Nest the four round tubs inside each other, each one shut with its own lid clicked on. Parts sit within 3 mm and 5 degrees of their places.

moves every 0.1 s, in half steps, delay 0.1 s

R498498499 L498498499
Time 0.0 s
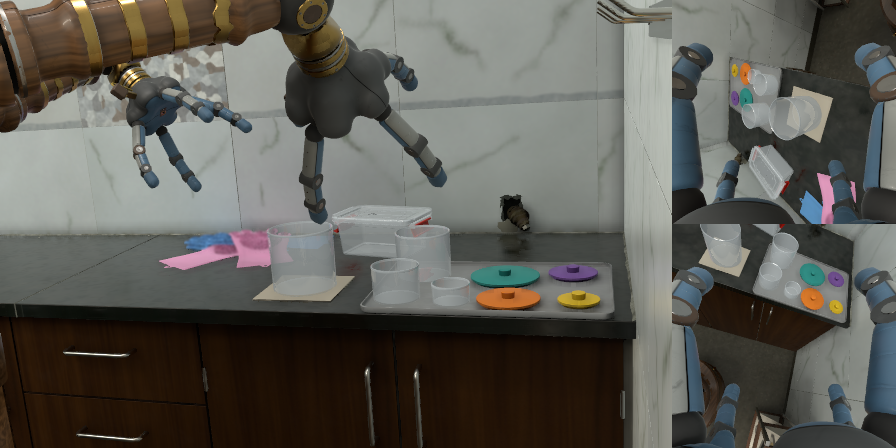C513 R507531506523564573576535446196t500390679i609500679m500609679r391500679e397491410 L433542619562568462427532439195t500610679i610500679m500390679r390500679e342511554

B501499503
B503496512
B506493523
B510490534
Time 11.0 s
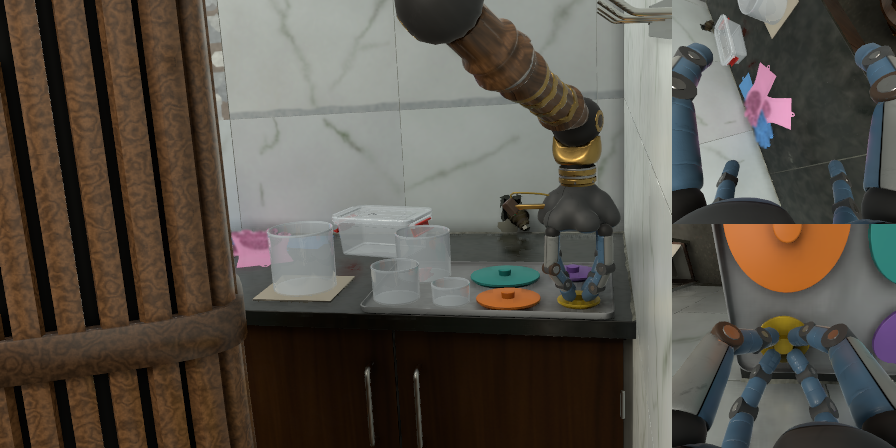C513 R595607571500600500588500548020t500479679i521500679m500519679r481500679e533488503 L359542642571568517491532406195t500610679i610500679m500390679r390500679e340510532

Rt500509496i488500494
Rm500489494
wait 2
R498488499
R494470499
R479446504
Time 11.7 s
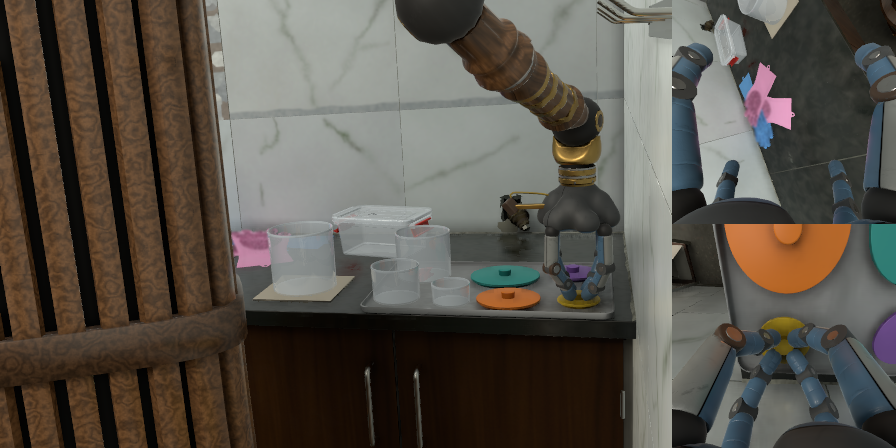C513 R595606571500600500588500548018t500481679i519500678m500518679r482500678e533488502 L359542642571568517491532406195t500610679i610500679m500390679r390500679e340510532

R460430509
R435432515
R415442522e475502467
R403456527
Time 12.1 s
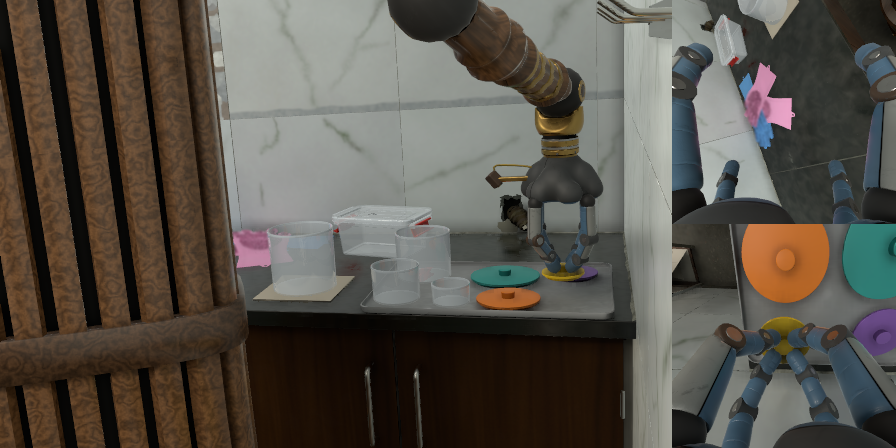C513 R587593573501600500588499548018t500481679i519500678m500518679r482500678e528487494 L359541642571568517491532406195t500610679i610500679m500390679r390500679e340510532

R398468528
R397478530
R397484530e473514496
R398492528e477512500
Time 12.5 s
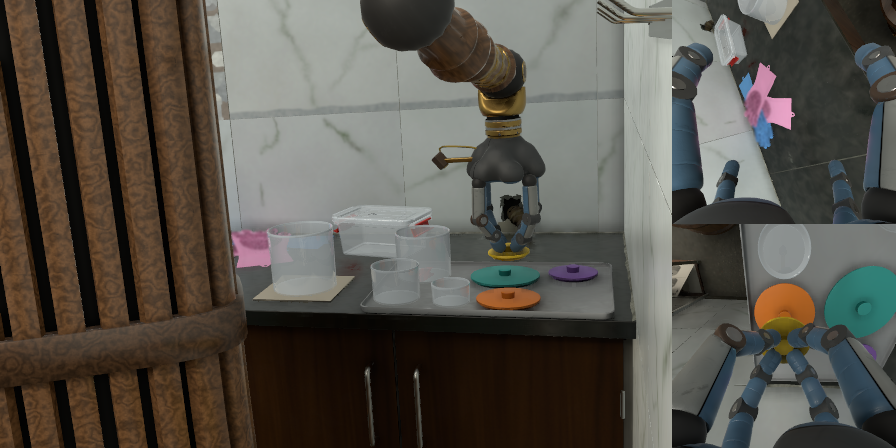C513 R565585580501600500588499548018t500481679i519500678m500518679r482500678e520489488 L359542642571568517491532406195t500610679i610500679m500390679r390500679e340510533

R407500524
R432508518
R456514511
R476510505
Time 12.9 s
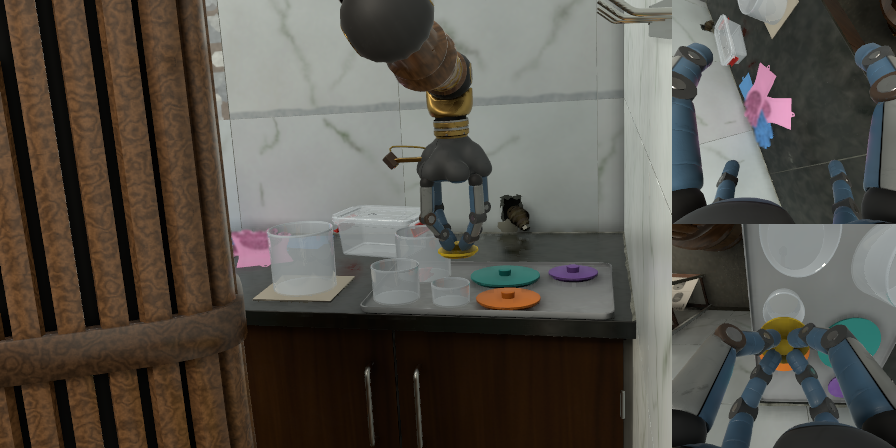C513 R545585586501600500588499548018t500481679i519500678m500518679r482500678e515492488 L359542642571568517491532406195t500610679i610500679m500390679r390500679e340510532

hold
R499498497i489498494
hold
R499500497
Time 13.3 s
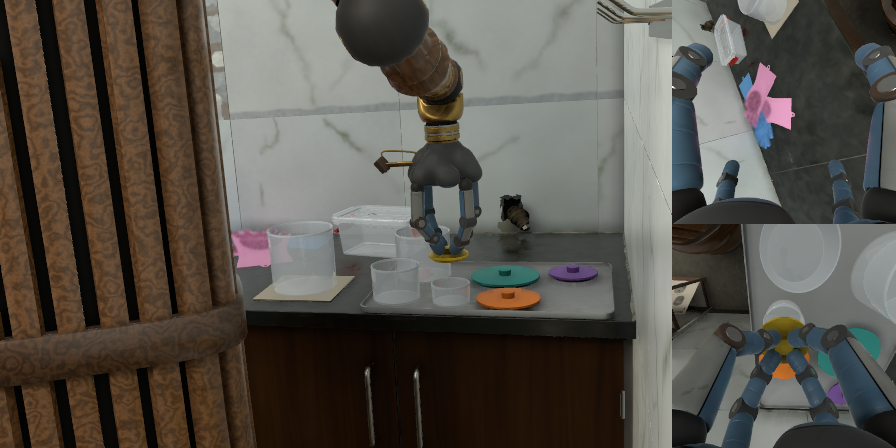C513 R543587587500600500588500548018t500481679i519500678m500518679r482500678e514493489 L359542642571568517491532406195t500610679i610500679m500390679r390500679e340510532

R499510497
R499524497
R499536497
R498540499
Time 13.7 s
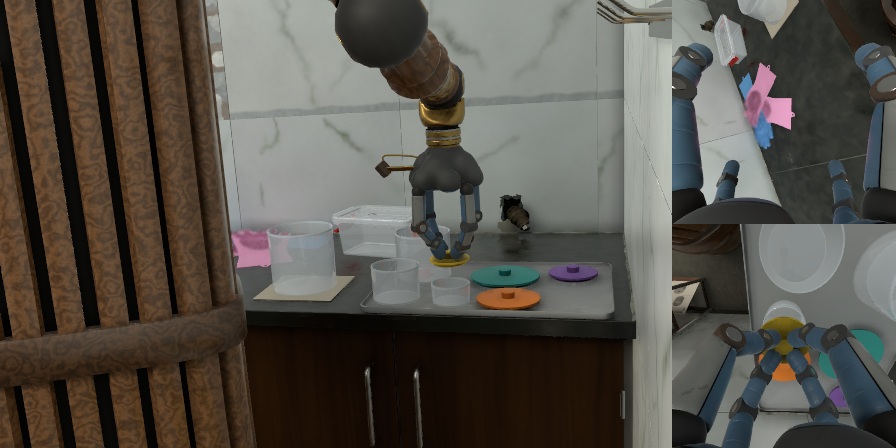C513 R543590586500600500588500548018t500481679i519500678m500518678r482500678e513494490 L359542642571568517491532406195t500610679i610500679m500390679r390500679e340510532

R498534499e503506511
R499526497
R499516497
R499510497
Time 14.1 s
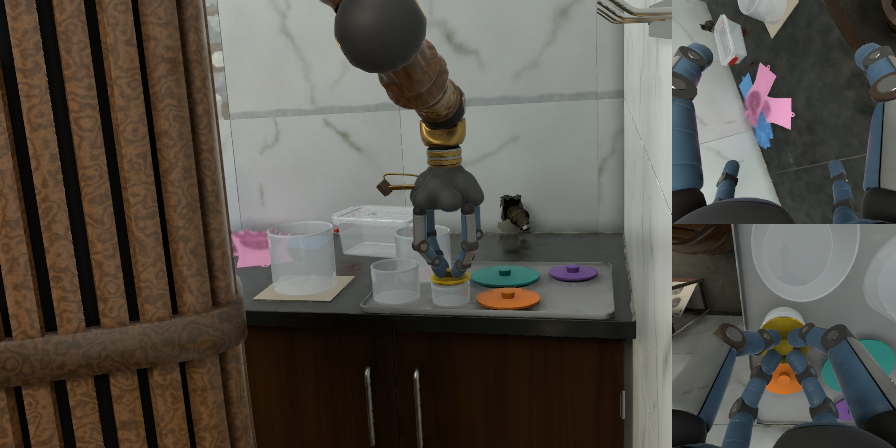C513 R543598587500600500587500548018t500481679i519500678m500518678r482500678e513495492 L359542642571568517491532406195t500610679i610500679m500390679r390500679e340511532

R499510497
R498512496
R498516496
R499518497i489500494
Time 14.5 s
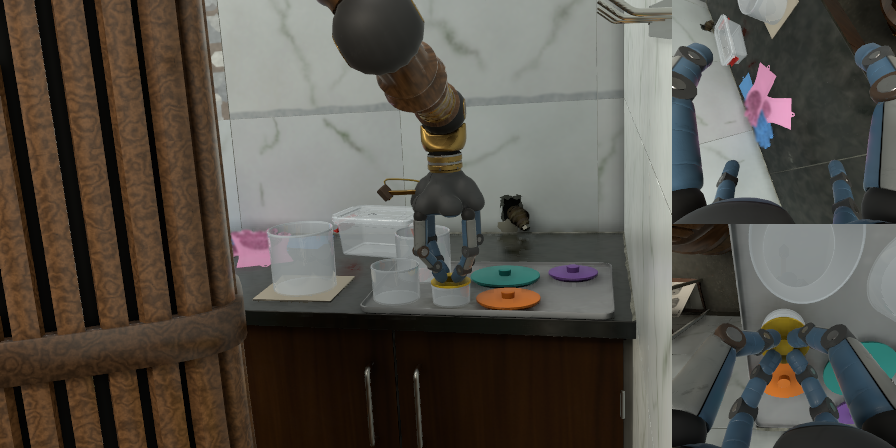C513 R543600586500600500587500548018t500481678i519500678m500518678r482500678e513495493 L359541642571568517491532406195t500610679i610500679m500390679r390500679e340511532

hold
hold
R499508497
R499496497
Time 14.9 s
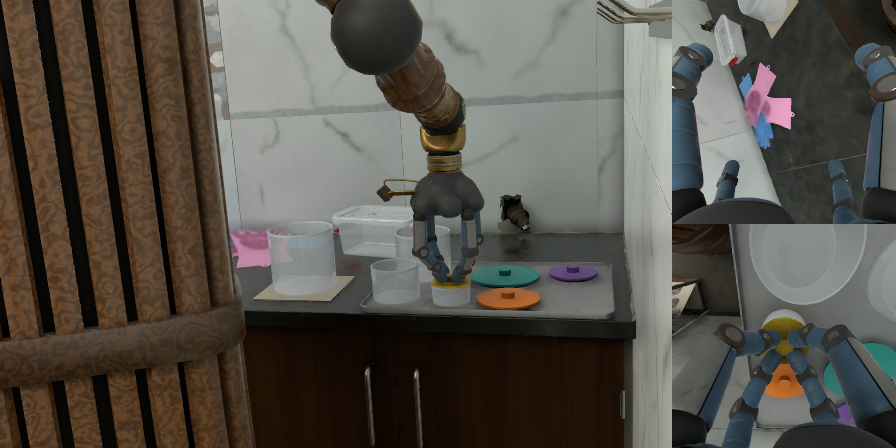C513 R543600586500600500587500548018t500481678i519501678m500519678r482500678e513496493 L359542642571568517491532406195t500610679i610500679m500390679r390500679e340511533

R499474497
R499448497
R496426500e512484484
R487416502e514484485
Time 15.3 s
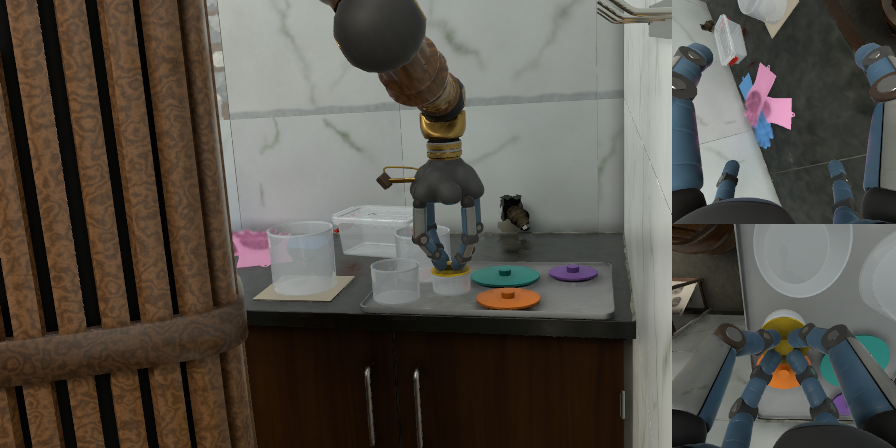C513 R543592587500600500588500548018t500481679i519500678m500518678r482500678e513495491 L360542642571568517491532406195t500610679i610500679m500390679r390500679e340511533

R471416511e507492492
R453424521
R436446530
R424472534
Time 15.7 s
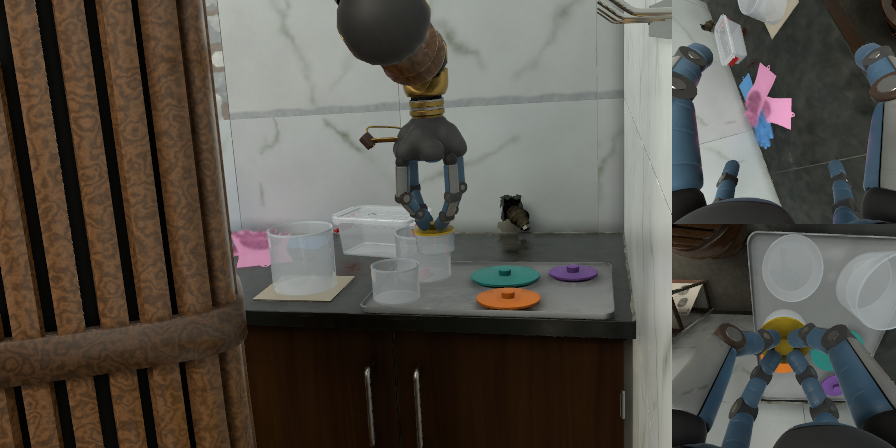C513 R535575590501600501588499548018t500481679i519500678m500518678r482500678e514493488 L359541642571568517491532406195t500610679i610500679m500390679r390500679e340510532

R430498533
R440514527e491516527
R460522516
R480522507
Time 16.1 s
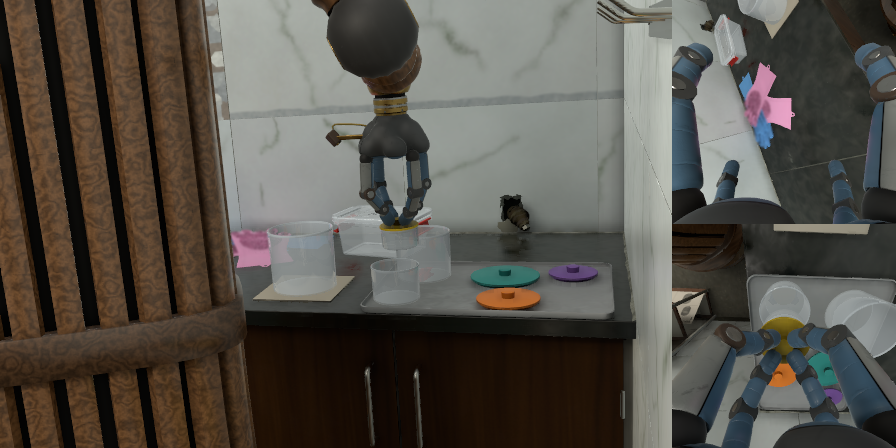C513 R521575597501600500587500548018t500481679i519500678m500518678r482500678e511496493 L359542642571568517491532406195t500610679i610500679m500390679r390500679e340510532

R491514499
hold
R498498499
hold
hold
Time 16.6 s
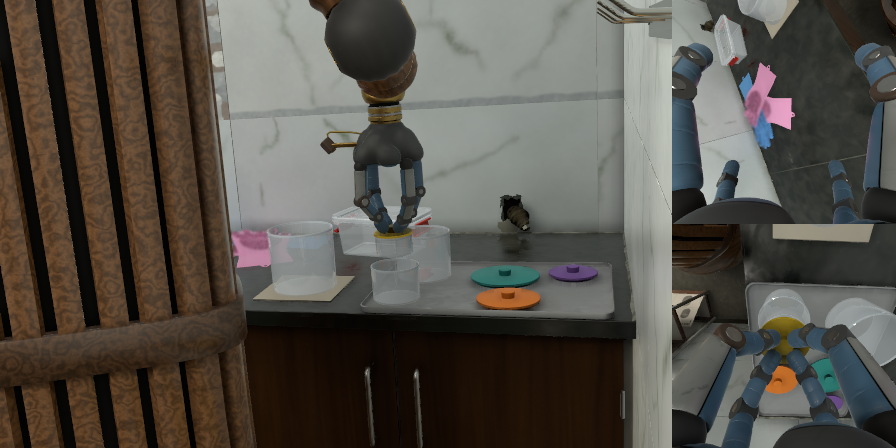C513 R519578598500600500588500548018t500481679i519500678m500518678r482500678e510497494 L359541642571568517491532406195t500610679i610500679m500390679r390500679e340510532

R499512497
R499528497
R499544497
R498554499e498506511
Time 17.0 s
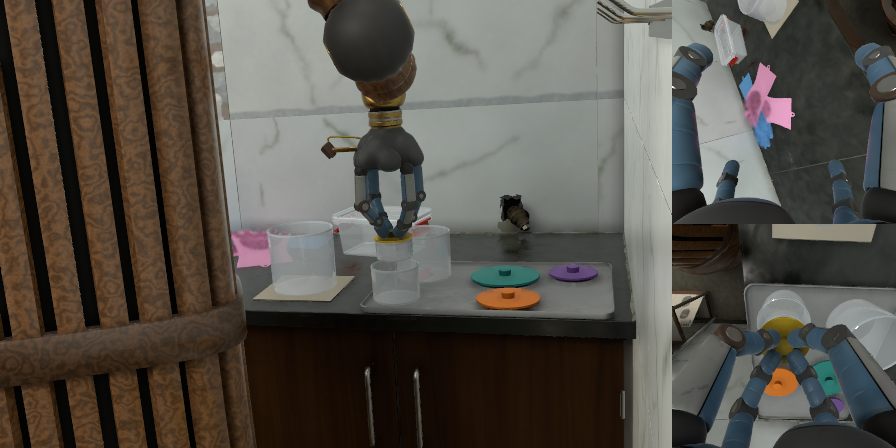C513 R519581598500600500588500548018t500481679i519500678m500518678r482500678e510498495 L359542642571568517491532406195t500610679i610500679m500390679r390500679e340510532

R497556498
R498552496
R499538497
R499524497
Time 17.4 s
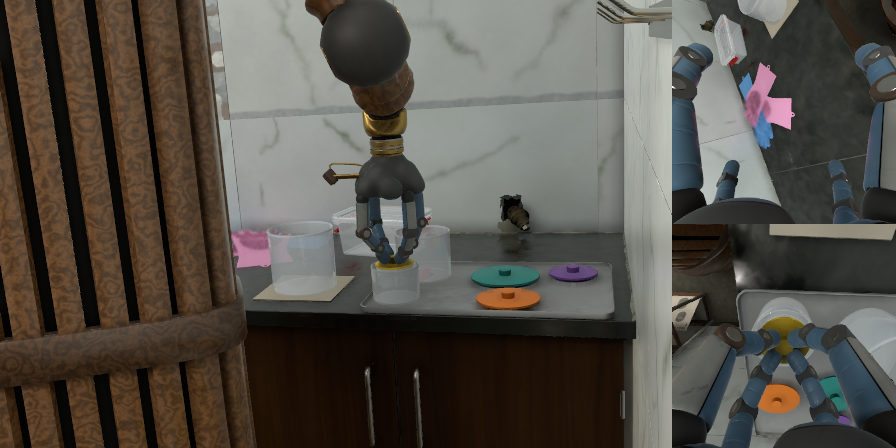C513 R519594598500600500588500548018t500481679i519500678m500518678r482500678e508499497 L359542642571568517491532406195t500610679i610500679m500390679r390500679e340511532

R498512499
R498504499t500507497i492499496m500492496r507500496
R499500497t500502499i497500499m500497499r502500499
Rt500499500i501500500m500501500r499500500
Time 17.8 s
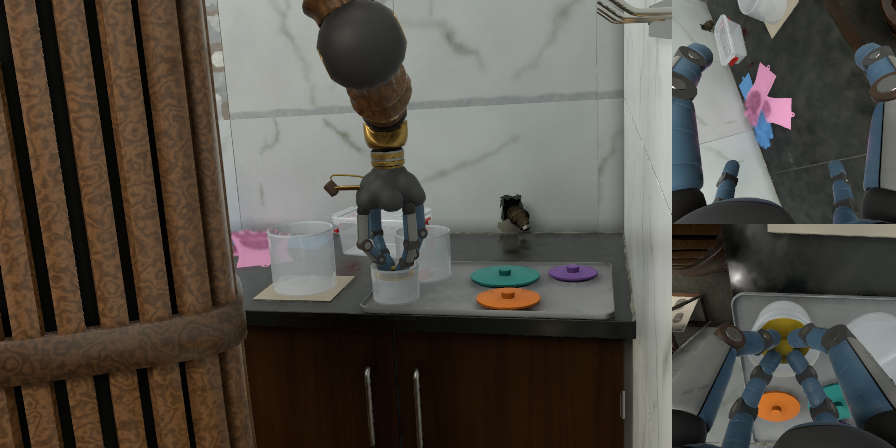C513 R519598598500600500588500548018t500481679i519500678m500518678r482500678e508500498 L359542642571568517491532406195t500610679i610500679m500390679r390500679e340511532

Rt500499500i501500500m500501500r499500500
Rt500498500i502500500m500502500r498500500
Ri502500500m500502500r498500500
Rt500498500
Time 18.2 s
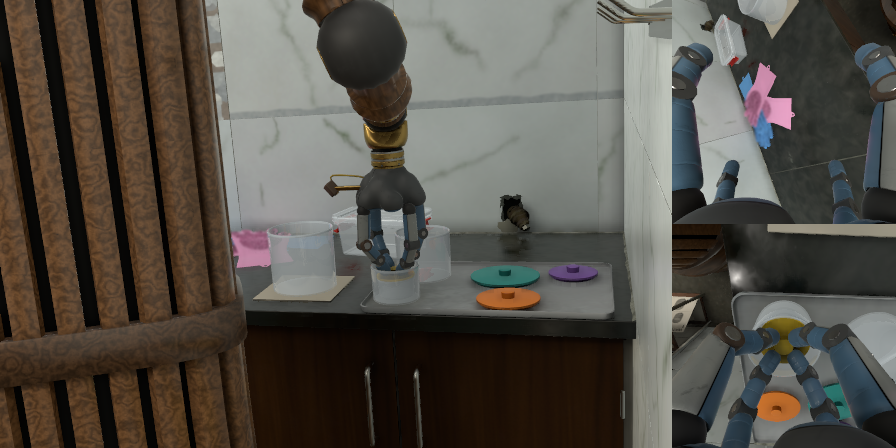C513 R519597598500600500588500548022t500479679i521500678m500520679r480500678e508500498 L359542642571568517491532406195t500610679i610500679m500390679r390500679e340511532

Ri502500500m500502500r498500500
Ri503500500m500502500
Rm500503500r497500500
Rt500500499
Ri503500501r497500501
Ri503500501
R499498497
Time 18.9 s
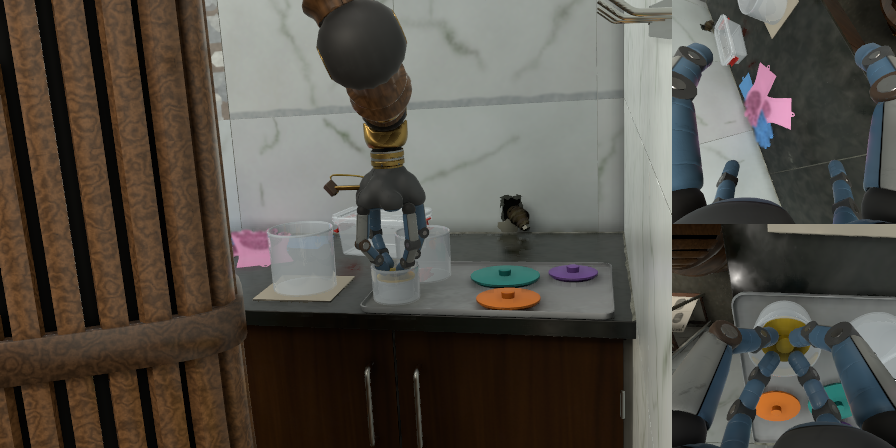C513 R519597598500600500588500548025t500477678i522500677m500522677r479500677e508500498 L359542642571568517491532406195t500610679i610500679m500390679r390500679e340511532

R499486497m500502501
R501472498t500498500i505500501m500503501r495500501
R513452501504500498500i502500501r498500501e512490488
R530442501509500493500e517484480
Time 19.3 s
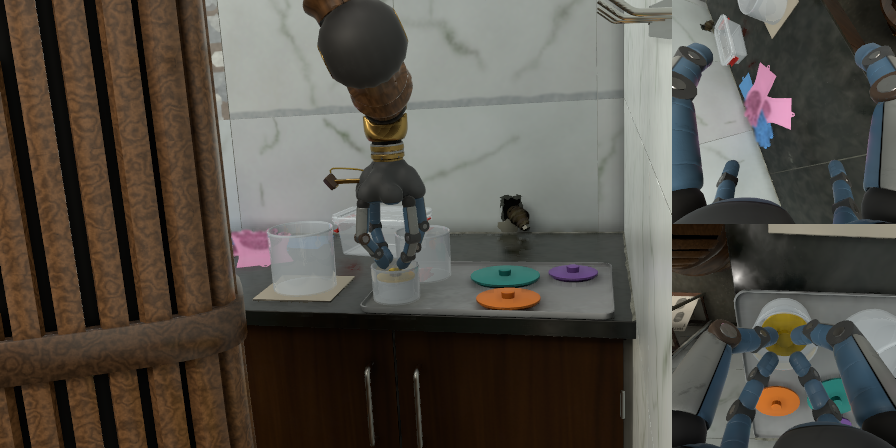C513 R521591598501600501588498548029t500476678i526500678m500524678r475500678e509498496 L359542642571568517491532406195t500610679i610500679m500390679r390500679e340511532

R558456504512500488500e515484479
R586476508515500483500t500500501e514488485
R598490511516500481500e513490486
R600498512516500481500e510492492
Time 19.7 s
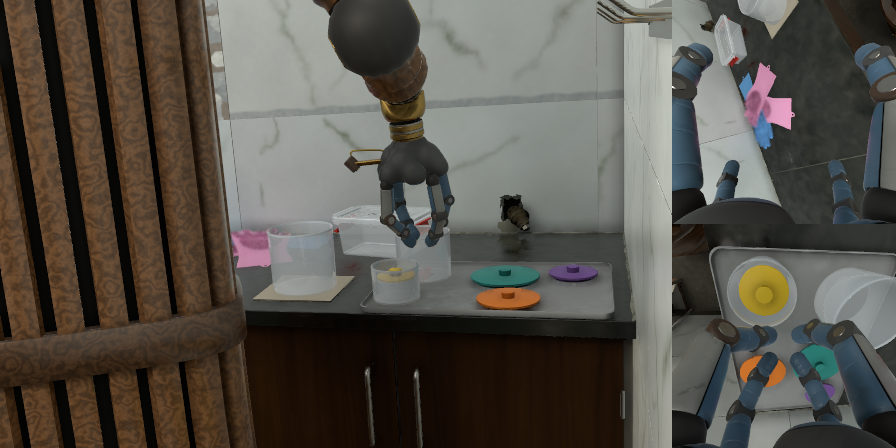C513 R535585600511599510587486548030t500475679i526500679m500525679r475500679e511496492 L359542642571568517491532406195t500610679i610500679m500390679r390500679e340511532

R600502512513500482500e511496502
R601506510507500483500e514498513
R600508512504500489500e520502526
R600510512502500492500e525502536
